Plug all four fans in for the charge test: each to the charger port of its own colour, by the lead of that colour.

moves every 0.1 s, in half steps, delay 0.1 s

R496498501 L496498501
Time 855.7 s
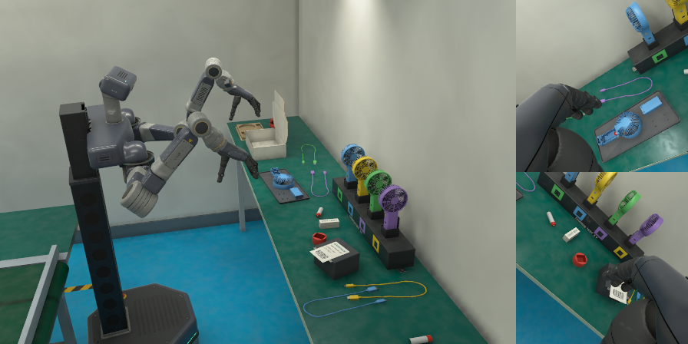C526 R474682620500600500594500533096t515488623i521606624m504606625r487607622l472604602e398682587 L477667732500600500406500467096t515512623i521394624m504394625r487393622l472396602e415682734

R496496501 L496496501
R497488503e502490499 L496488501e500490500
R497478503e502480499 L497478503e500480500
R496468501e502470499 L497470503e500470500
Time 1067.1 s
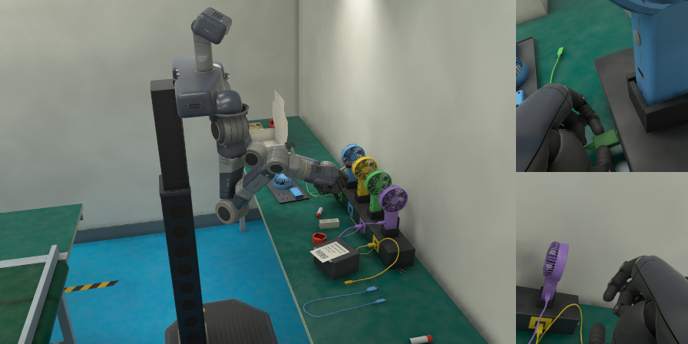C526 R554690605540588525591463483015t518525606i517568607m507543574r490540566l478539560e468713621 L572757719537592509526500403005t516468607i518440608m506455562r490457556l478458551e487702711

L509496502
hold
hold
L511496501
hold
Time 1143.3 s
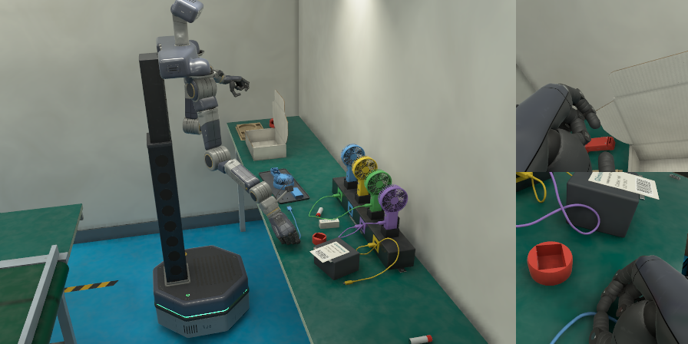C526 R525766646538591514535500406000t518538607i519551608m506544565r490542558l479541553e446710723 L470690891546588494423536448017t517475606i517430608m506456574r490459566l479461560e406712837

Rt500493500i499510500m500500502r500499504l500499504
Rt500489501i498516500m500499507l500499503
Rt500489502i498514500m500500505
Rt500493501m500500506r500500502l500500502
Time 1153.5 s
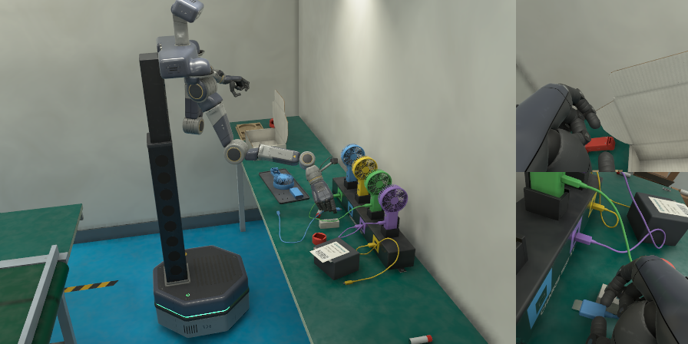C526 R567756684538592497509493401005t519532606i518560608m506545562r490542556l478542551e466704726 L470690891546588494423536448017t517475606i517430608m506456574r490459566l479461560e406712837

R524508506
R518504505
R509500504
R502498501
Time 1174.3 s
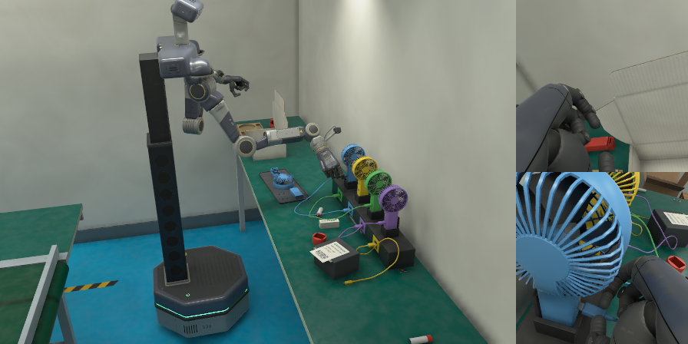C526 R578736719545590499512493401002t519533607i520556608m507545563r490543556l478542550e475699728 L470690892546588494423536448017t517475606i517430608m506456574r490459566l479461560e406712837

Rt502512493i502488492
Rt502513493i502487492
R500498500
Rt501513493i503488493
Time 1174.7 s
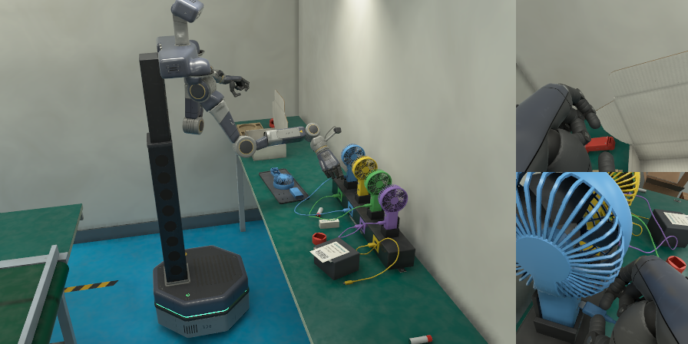C526 R578736719545590499512493401002t521533607i519556607m507545563r490543556l478542551e475699728 L470690892546588494423536448017t517475606i517430608m506456574r490459566l479461560e406712837

R501498502
hold
R502498501t500514491
Rt500518489i503486491
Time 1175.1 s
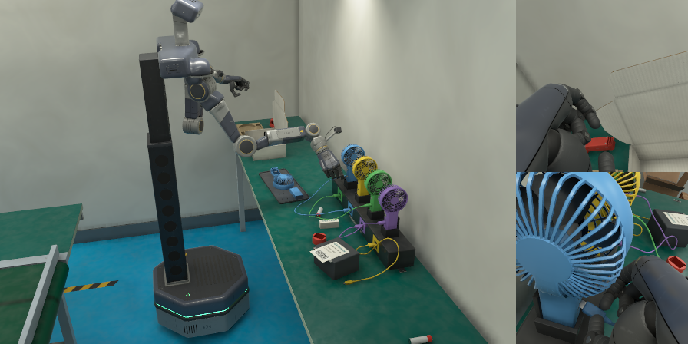C526 R578736719544590499512493401002t521533607i519555607m507545563r490543556l478542551e476699728 L470690891546588494423536448017t517475606i517430608m506456574r490459566l479461560e406712836

Rt501520487i504484489
R504498501t501523485i505482487
Rt501525482i505480485
Rt501528479i505479484
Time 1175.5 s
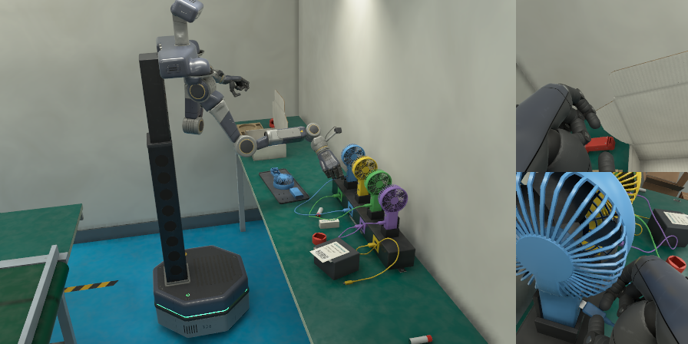C526 R578736719544590499512493401001t521533608i519553604m507545563r490543556l478542551e476699728 L470690891546588494423536448017t517475606i517430608m506456574r490459566l479461560e406712837

Rt501525479i502489497
Rt501520487i499496508
Rt501518488i499498509m500500501r500500501
Rt499505498i497508513m500500503r500499502l501499502
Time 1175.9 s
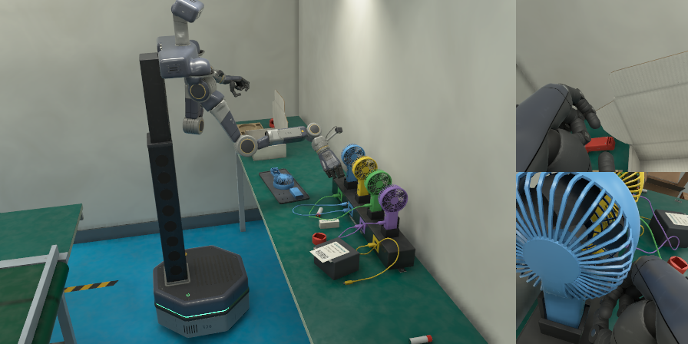C526 R579736719544590499512493401000t518540608i522539596m507545563r490543556l478542551e476698728 L470690892546588494423536448017t517475606i517430608m506456574r490459566l479461560e406712836

Rt499502498i497512512m500499506r500498505l501498504
Rt499503498i497511511m500499507r500498506l501498505
Rm500499507r500498506l501499505
Rr500499504
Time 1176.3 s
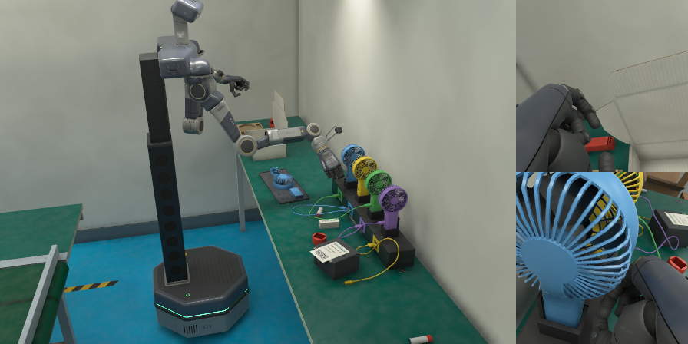C526 R579736719544590499512493401000t517539610i522543599m507543570r490541562l479539556e476698728 L470690891546588494423536448017t517475606i517430608m506456574r490459566l479461560e406712836

Rm500500503r500500503l500500503
Rr500500502
Rm499500502
hold
hold
hold
hold
hold
hold
hold
hold
hold
hold
hold
hold
hold
hold
hold
hold
hold
hold
Ri498508509
hold
hold
hold
Rt501504496
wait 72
R478496496509500502500
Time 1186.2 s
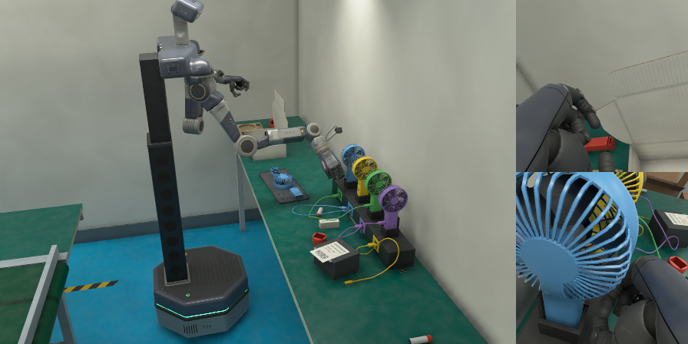C526 R579736719544590499512493401000t517539610i521543599m506543574r490540566l479539559e476698728 L470690891546588494423536448017t517475606i517430608m506456574r490459566l479461560e406712836

R456494490515500502500t501501497i498511509
R432492482510498499500t500494496i497518509
R421490477t501489497i497522509
R425488478501496498500t501491498i497519506
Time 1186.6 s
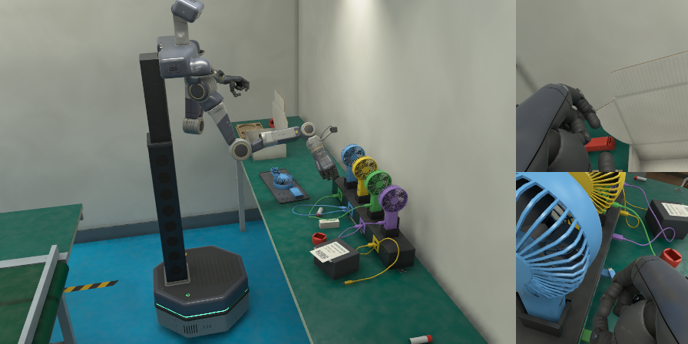C526 R571735717544590506513500401000t517537610i521547601m506543574r490540566l479539559e468703727 L470690891546588494423536448017t517475606i517430608m506456574r490459566l479461560e406712836

R438490480501496496500t500494500
R453492482499496496500t500498499i499503500
R467494487499498498500t500499499
R483496492
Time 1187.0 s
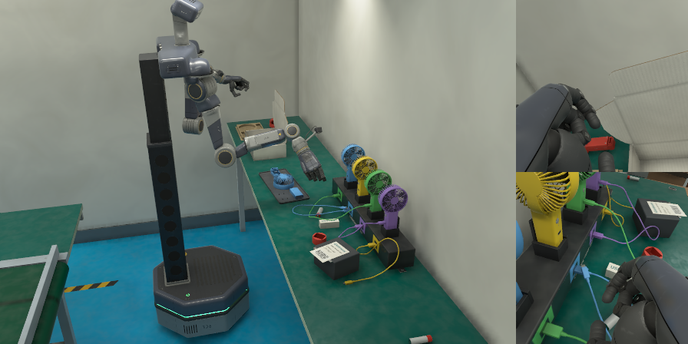C526 R556732713546588507516500401011t517528607i518566607m506543574r490540566l479539559e452710729 L470690891546588494423536448017t517475606i517430608m506456574r490459566l479461560e406712837

hold
R498500501
hold
hold
hold
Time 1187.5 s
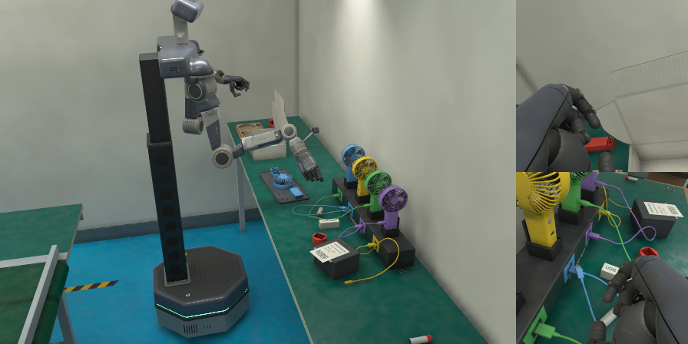C526 R555732712546588507516500401012t517528607i518566608m506543574r490540566l479539559e451710729 L470690891546588494423536448017t517475606i517430608m506456574r490459566l479461560e406712837

R503504495502508499500t500502499i500499499
R505512488504518501500t501506498i501494498m500500498r500500499l500500499
R509518481507526502500t500502499i500498499m500501500r499500500l501500500
R512522476507532504500t501506498i501494498m500500498r500500498l500500499
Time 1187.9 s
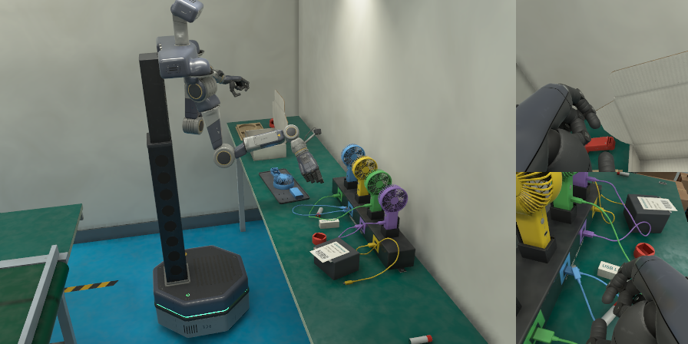C526 R556734710546588505507502400007t518531605i518563606m506543573r490540565l479539559e453709729 L470690892546588494423536448017t517475606i517430608m506456574r490459566l479461560e406712837

R512524476507536504500t500499500i500499500m500500501r500500501l500500501
R512524476509538502500t500505498i501494498m500500498r500500499l500500499
R512522476508536500500t499497502i499502502m500500502r500500501l500500501
R510522478508534500500i499503502r500500501e545476491
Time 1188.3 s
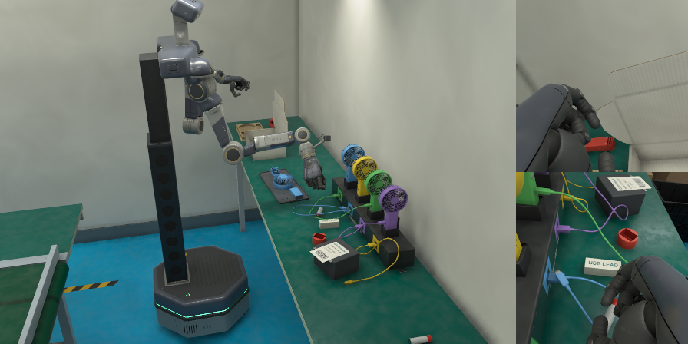C526 R559740705545589498480508402002t518534604i519560605m506543572r490540565l478539559e463706728 L470690891546588494423536448017t517475606i517430608m506456574r490459566l479461560e406712837

R509520479506532500500e541476492
R507516481506528500500
R507512488504520501500
R504506491502514501500
